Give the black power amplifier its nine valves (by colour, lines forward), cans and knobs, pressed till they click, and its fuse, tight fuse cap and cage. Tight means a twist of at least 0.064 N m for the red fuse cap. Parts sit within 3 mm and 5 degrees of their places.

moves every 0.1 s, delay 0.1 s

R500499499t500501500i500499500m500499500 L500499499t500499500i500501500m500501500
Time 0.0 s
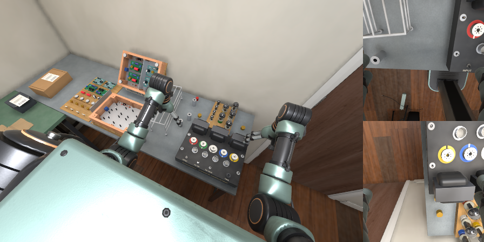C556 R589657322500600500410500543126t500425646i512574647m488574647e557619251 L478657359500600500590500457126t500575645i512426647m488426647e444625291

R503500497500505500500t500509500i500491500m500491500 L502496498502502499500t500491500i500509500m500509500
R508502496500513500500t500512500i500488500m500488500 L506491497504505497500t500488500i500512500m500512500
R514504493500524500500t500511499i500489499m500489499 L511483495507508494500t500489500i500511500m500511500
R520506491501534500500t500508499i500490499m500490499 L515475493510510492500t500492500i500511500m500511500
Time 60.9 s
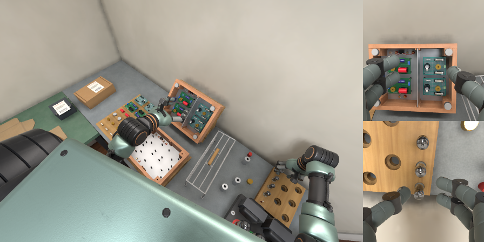C556 R624688301503600504420500560031t500475645i512524647m488524647e581624228 L493622350557538573576510436059t500539646i512463647m488463647e414623246

R518513513506507495500
R511509507505504496500
R504505502503502498500
R501501500
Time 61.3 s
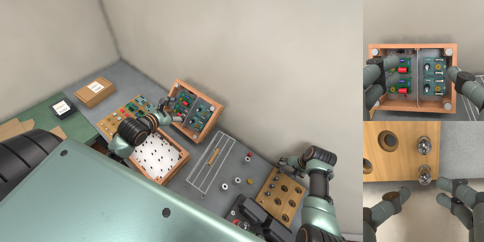C556 R631693306509599510426500567031t500475645i512524647m488524647e584621233 L493622350557538573576510436059t500539646i512463647m488463647e414623246

hold
hold
R500504500
R500510501
R500517501
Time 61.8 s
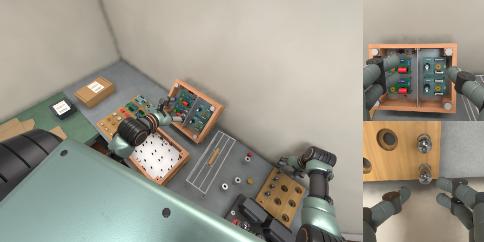C556 R632694306510599510426500567031t500475645i512524647m488524647e584621234 L493622350557538573576510436059t500539646i512463647m488463647e414623246

R500521500
R499521499
R499517499t500504500i500496500m500495500
R500511499t500505500i500495500m500494500
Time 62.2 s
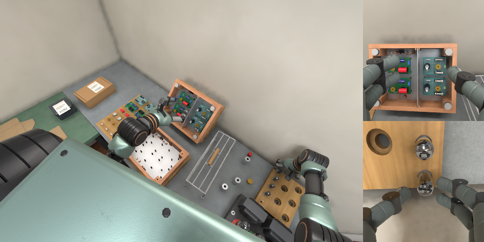C556 R632702306509599510426500567031t500475645i512524647m488524647e584619237 L493622350557538573576510436059t500539646i512463647m488463647e414623246

R500506499i500495500m500494500
Rt500505500i500495500m500494500
R499500499t500505500i500495500m500494500
Rt500505500i500495500m500494500
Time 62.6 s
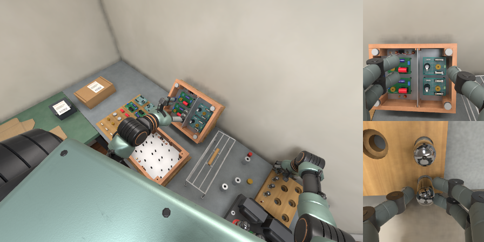C556 R632706306509599510426500567020t500481645i512518647m488517647e584619239 L493622350557538573576510436059t500539646i512463647m488463647e414623246

Rt500505500i500495500m500494500
Rt500507497i500495498m500494497
Rt500522489i500483492m500482491
Rt500534478i500473485m500472484
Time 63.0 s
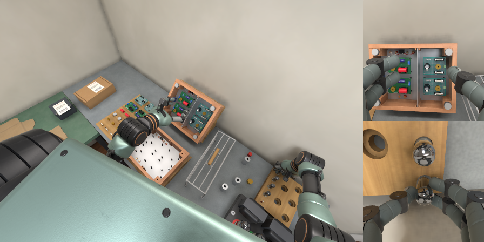C556 R632706306510599510426500567013t500484645i512514647m488513647e584619239 L493622350557538573576510436059t500539646i512463647m488463647e414623246

Rt500537474i500470483m500469482
Rt500536475
Rt500535476i500470484
hold
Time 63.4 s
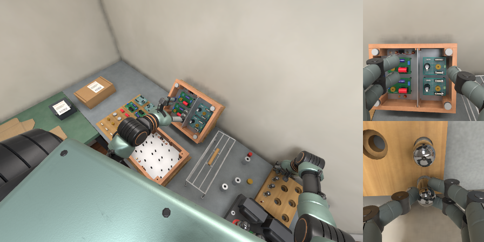C556 R631706306509599510426500567009t500487644i512514646m488512646e584619239 L493622350557538573576510436059t500539646i512463647m488463647e414623246

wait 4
R501499499
hold
hold
hold
R500489499
